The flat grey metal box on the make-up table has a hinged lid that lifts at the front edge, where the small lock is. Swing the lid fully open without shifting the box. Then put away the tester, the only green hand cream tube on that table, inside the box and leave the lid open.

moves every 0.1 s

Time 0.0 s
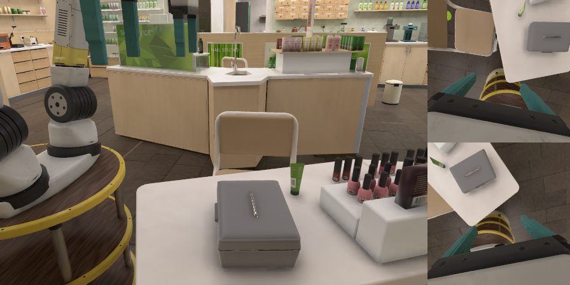C522 R459515388500600500479500402110e374464403 L482522480500600500479500402110e398465507

R499500500 L499499500
R502505501503503499500
R506514503507507497500
R512525505512511494500
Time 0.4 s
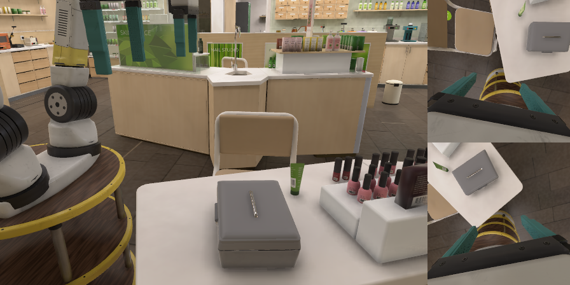C522 R462520389503600507473508404110e374465403 L482522480500600500479500402110e398465507

R517533506517516492500 L498500501
R520537506519518491500
R521539506520519490500
R522539506520520490500 L499499500
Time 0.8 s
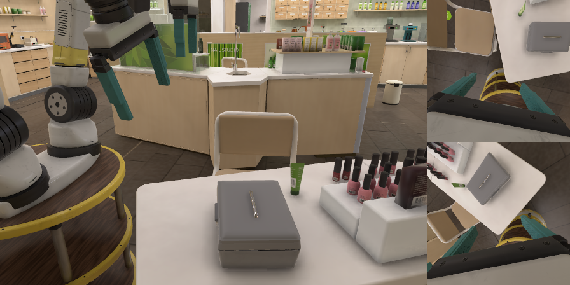C522 R471536391521593532452538421110e374465401 L482522480500600500479500402110e398465507

R522540506520520490500
R522541505521519490500
R522542504521519490500
R522545503520520490500
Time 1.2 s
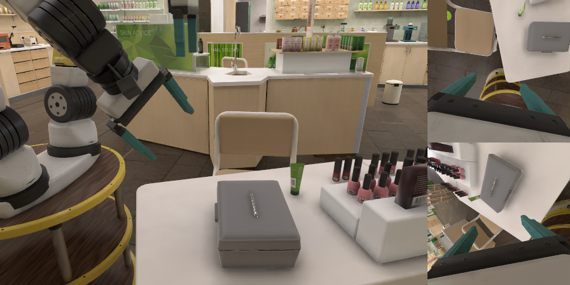C522 R481555394544575549440565453110e379466398 L482522480500600500479500402110e398465507

R522547503520520490500
R521547502519519491500
R519547501517517492500
R514540501513514493500
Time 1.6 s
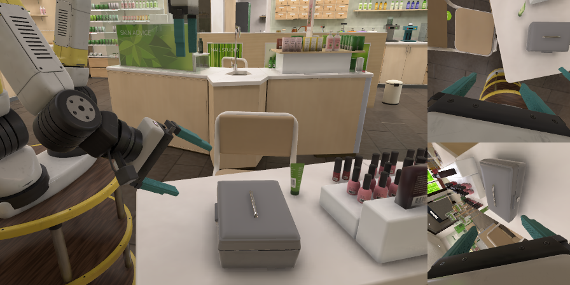C522 R490575394565555553441580489110e393471390 L482522480500600500479500402110e398465507

R510530500509511495500
R505517500505506497500
R501506501502502498500
hold
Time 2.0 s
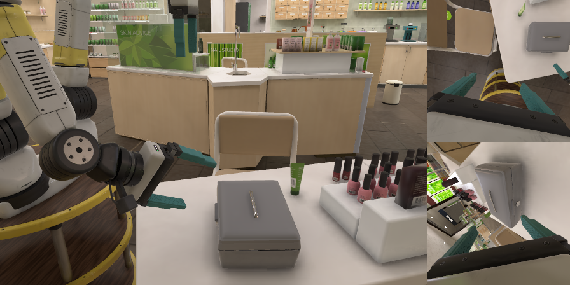C522 R492581395571548551444583499110e400476385 L482522480500600500479500402110e398465507

R499499501
hold
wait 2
R498499501
hold
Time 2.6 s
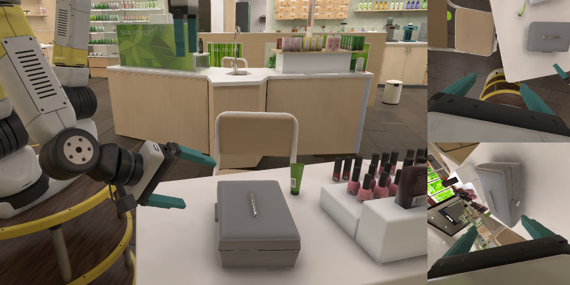C522 R492581395571548551444583499110e400476385 L482522480500600500479500402110e398465507

hold
R500500501
R506506506500501500500
R512513511
R516519515
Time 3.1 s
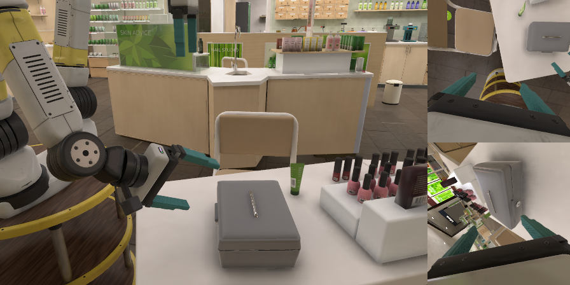C522 R495584397571548550444583500110e403477384 L482522480500600500479500402110e398465507

R518521517
R518521516
R518518514500501500500
R517512509
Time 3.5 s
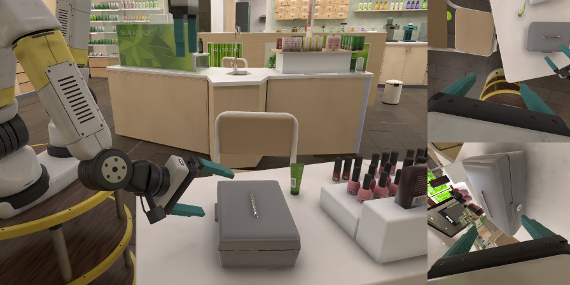C522 R503593404571549550444583500110e414483383 L482522480500600500479500402110e398465507

R515507504
R510502502
R506499501
R502497500
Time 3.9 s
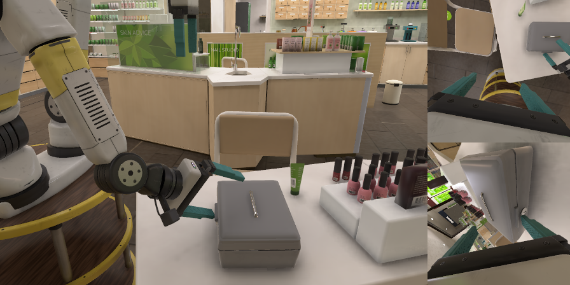C522 R508595405572549550444583500110e418486383 L482522480500600500479500402110e398465507

R500495500 L500501500500500499460
R499491500 L507508498498503497460
R499487500 L516516496496506495460
R501481500 L525524495494508493500
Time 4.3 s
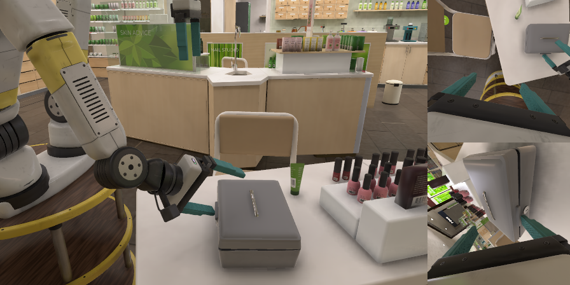C522 R508592405572549550444583500110e415484384 L485526479504600497475498403110e399465507

R502477501 L530530493492510491500
R505472501 L532533492491511489469
R507469501 L533533492491511489500
R511467500500500501500 L533532492491511489500
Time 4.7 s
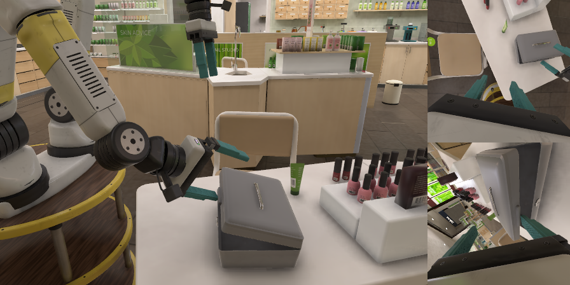C522 R511581405572549550444583500110e409479387 L499540476516597484459491409058e403466507

R516465500500500502500 L533532492492511489500
R521465500500500503500 L533532492492511488500
R525466501500500503500 L533532491491512488500
R529469500500500504500 L532532491491512489500
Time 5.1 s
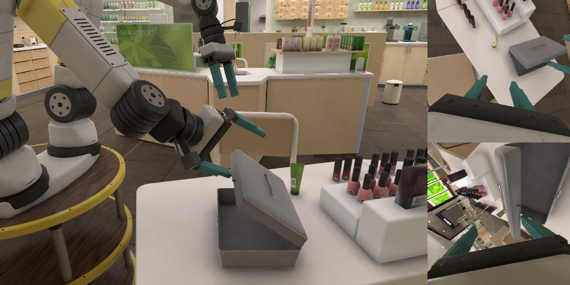C522 R520567405569552550440580500110e406476391 L514554472527591468443488419058e412468507

R532472500500500504500 L532531492491511489500
R535476500501500503500 L532531492491511489500
R536479500501501503500 L532531491491511489500
R537483501500501503500 L532532491491511489500
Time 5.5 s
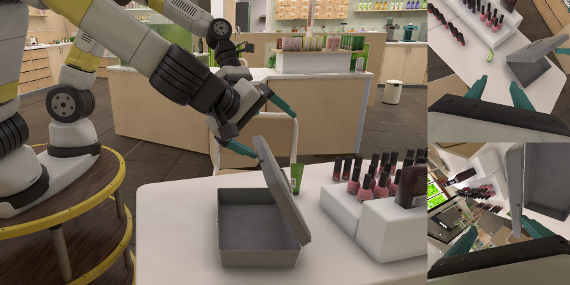C522 R535556405565556550435576500110e414479394 L529568468533582452428489431058e427475511

R537487501500500503500 L531531491491511489500
R536492500500500503500 L531530492491511489500
R535495500500500503500 L531530491491511489500
R532498500500501502500 L531530491491511489500
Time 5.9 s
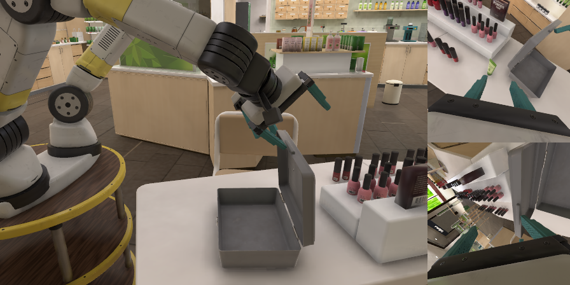C522 R551552405562560550430572500110e427488396 L543582464535570437416493446058e444488520

R528500500500501501500 L529528492491511489500
R522501499500500501500 L523522494493509491500
R517501500 L516516495495506493500
R508500500 L507508496497503496500
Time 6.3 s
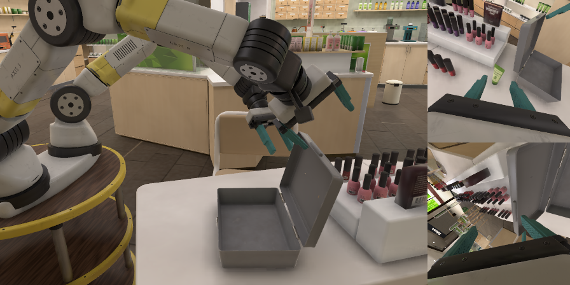C522 R562553405560562550429570500110e437497397 L553592462534559426409499458058e457505528

hold
L499498499
hold
R499500500
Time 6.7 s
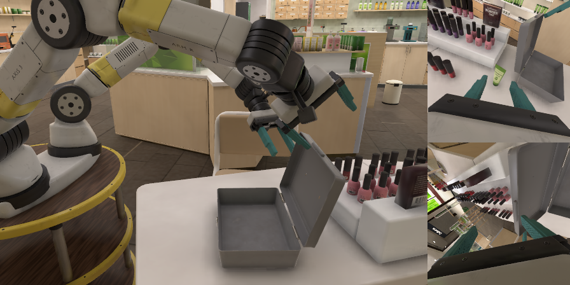C522 R563553405561562550429570500110e437497397 L554593461534557426409500458058e457507529

R499500500 L499499500
R499500499
L498498500
L498498499
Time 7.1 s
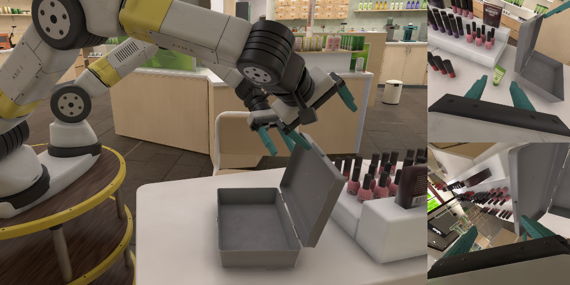C522 R563553405561562550429570500110e438497397 L554593461534557426409500458058e457507529

hold
hold
hold
R487497490500501500500 L501507494
R476494479 L504516487
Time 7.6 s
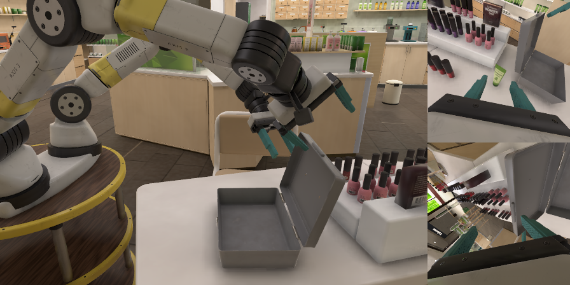C522 R560553402561562549429570500110e436496396 L555595460534557425409500458058e458507529

R467494468500503501500e480482493 L507523481
R462497463499505502500 L509525479
R460499460499506502500 L508523479
R460501458499507503500 L507518481
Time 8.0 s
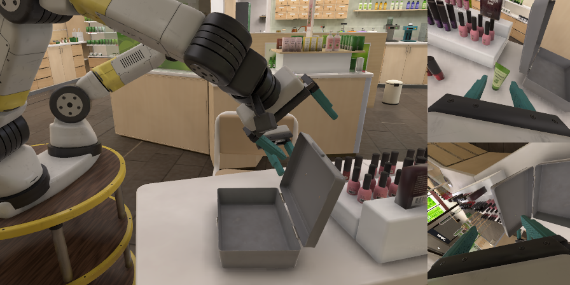C522 R544552386564563544428569505110e424486393 L559605451534557425409500459058e465516525

R461501457498508504500 L506513485
R461501458498508503500 L504509488500500500495
R461501458498507503500 L502505493
R461501457499507503500 L500501497500499499495
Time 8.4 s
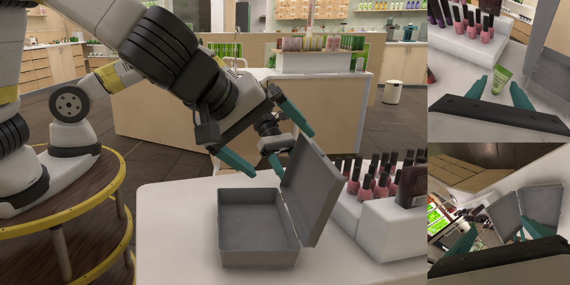C522 R528552367566567535426566512110e413480390 L561609446534557425409500459057e468521522

R461501459499508503500 L499499500
R461502459498508504500 L499498501500500500495
R461501458498507504500
R461501458499507503500 L499499500500500500495
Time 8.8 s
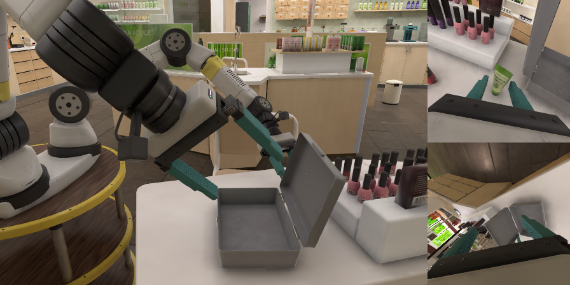C522 R511553348566571525425563520110e404477387 L561609446534557426409500458050e468521522

R461501459499508503500
R462501460498508503500 L498499500500500500495
R469501467498506502500
R478501477499504502500 L499500500500500500495
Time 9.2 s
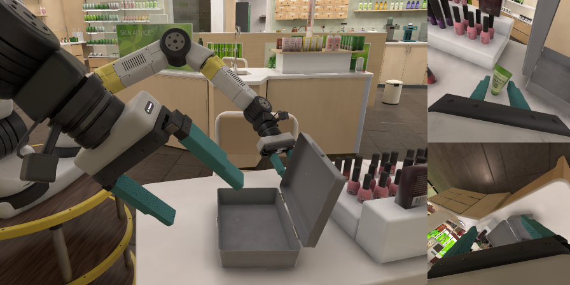C522 R497554332566573517425561526110e398475385 L560609446534557426409500458043e468520522

R488500488 L500500501500500500495
L499499501500500500495
hold
L499499500500500500495
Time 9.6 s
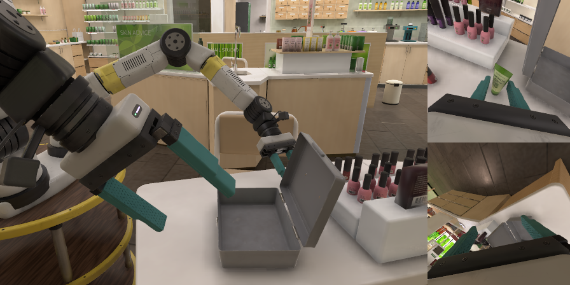C522 R495554331565574517425560527110e398475384 L560609446534557426409500458040e468520522

hold
L499499500500500500495
hold
L499499500500500500495
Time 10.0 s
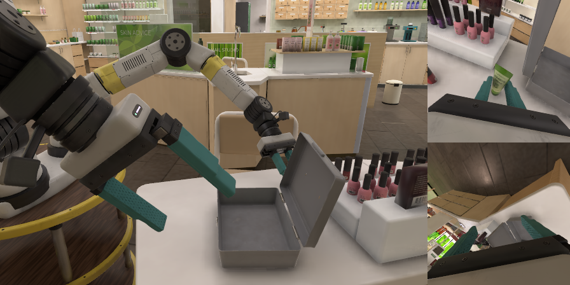C522 R495554331565574517425560527110e398475384 L561609446534558426409500458032e468520522

hold
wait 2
L499499501499500499495
R499499501
L498500501500500500504
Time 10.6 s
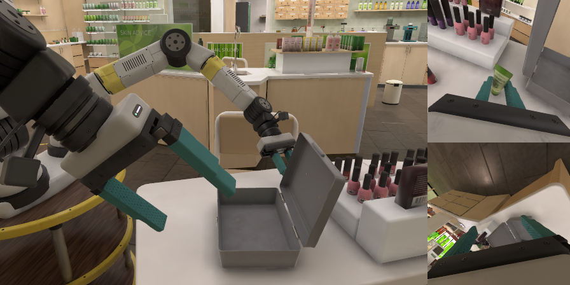C522 R495554331565574517425560527110e398475384 L561609446534557425409500458032e468521523

L498500501
hold
hold
L498486502501501500500
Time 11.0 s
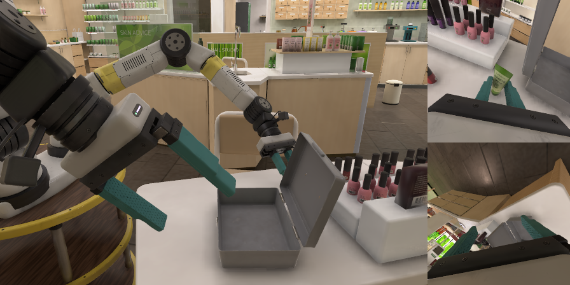C522 R495554331565574517425560527110e398475384 L560609447534557425409500458032e468521523

L495473504504502500500
L487465503512505499500
L480465501520509499500
L478470499525511499500
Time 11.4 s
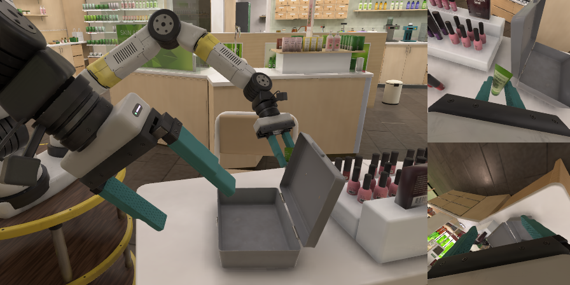C522 R495554331565574516425560527110e398475384 L555595447528571436406509468032e462506514

L477478498527511499500
L477484496528512499500
L477487494528512499500
L478490490528512499500
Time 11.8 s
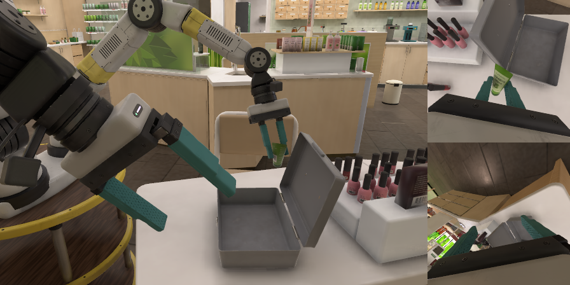C522 R495554331565574517425560527110e398475384 L545588445521591464402519491032e453493494

L478493486528512498500
L478498480528512498500e487499443
L479502475528511498500
L479507469528511498500
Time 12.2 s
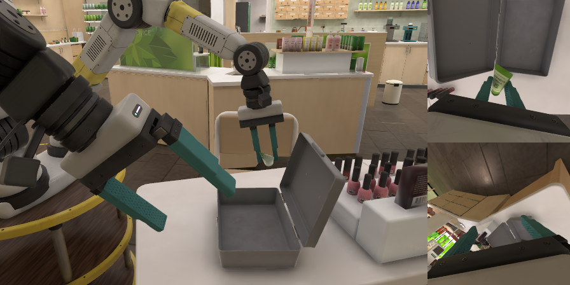C522 R495554331565574517425560527110e398475384 L536588436519598500403519516032e447491472

L479512464527512498500
L479516457527512499500
L480519453527512499500
L481520454526511498500
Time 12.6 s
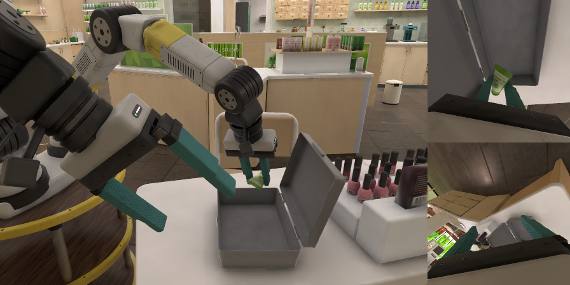C522 R495554330565574517425560527110e398475384 L528595416524591534408509539031e443503445

L482518459523510498500
L486513469518508498500
L491508479512506499500
L495504491
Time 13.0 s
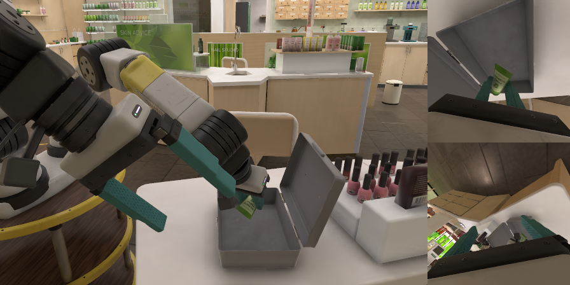C522 R495554330565574517425560527110e398475384 L523600404530580552413500550031e440521427

L497501498501501500500
L499499501500500500500
hold
hold
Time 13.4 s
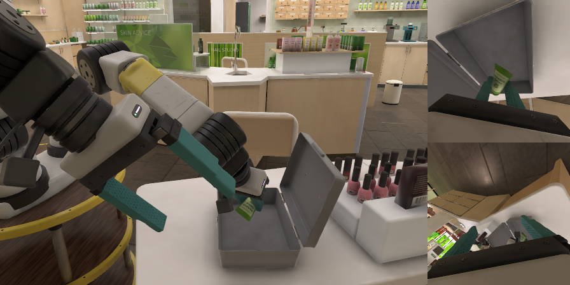C522 R495554330565574517425560527110e398475384 L523601404530580552413500550031e440523426

hold
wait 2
L500499503
hold
hold
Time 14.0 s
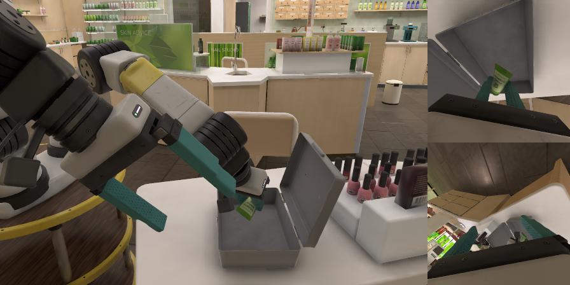C522 R495554331565574517425560527110e398475384 L523601404530580552413500550031e440523426

hold
L499511501499500500500
L499524501498500501500
L500531501497500502500
L500529500496500501500
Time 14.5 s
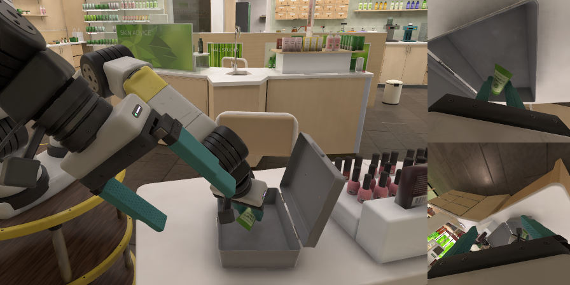C522 R495554331565574517425560527110e398475384 L523609404528582550413500550031e442526426

L499523501
L499514501
L499506501
hold
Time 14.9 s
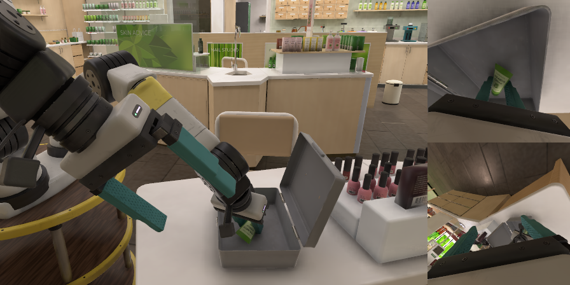C522 R495554330565574517425560527110e398475384 L523617404528583549413500549031e443528426

L499499502
hold
L499499501500500500526
L499499501
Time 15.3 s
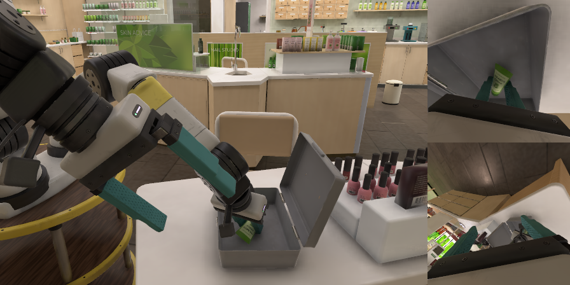C522 R495554331565574517425560527110e398475384 L523617404528583549413500550031e443528426

hold
hold
hold
hold
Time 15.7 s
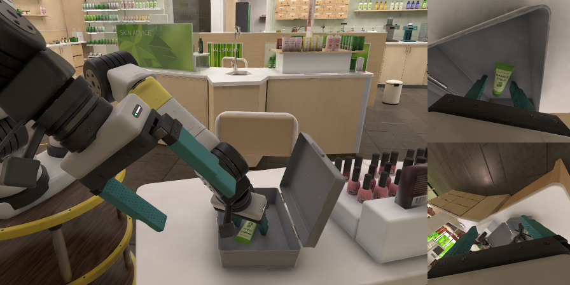C522 R495554331565574517425560527110e398475384 L523617404528583549413500550057e443528426

L499497501
L499488500
L498476499
L497465499
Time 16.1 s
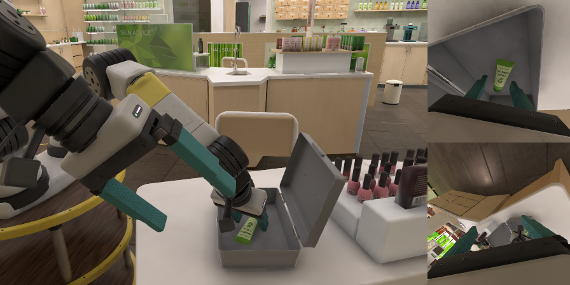C522 R495554330565574517425560527110e398475384 L523612403528583549413500550057e442526426

L497457499
L499451500
L500449502
L500449504
